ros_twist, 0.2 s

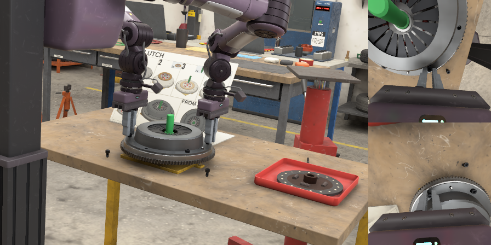R 469 -205 874, 0 0 -100, -100 -1 0, 10. L 349 6 873, 0 0 -100, -100 0 0, 12. Base. Camera -868 -918 1296, 83 50 -24, 53 -84 9

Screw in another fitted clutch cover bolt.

right_twist: {linear: {x: -0.008, y: -0.001, z: 0.000}, angular: {x: 0.00, y: 0.00, z: -0.78}}
right_gripper: {position: 0.020}
left_twist: {linear: {x: 0.005, y: -0.002, z: -0.001}, angular: {x: 0.00, y: -0.03, z: -0.73}}
left_gripper: {position: 0.027}
cmd_vel: {linear: {x: 0.000, y: 0.000}, angular: {z: 0.00}}
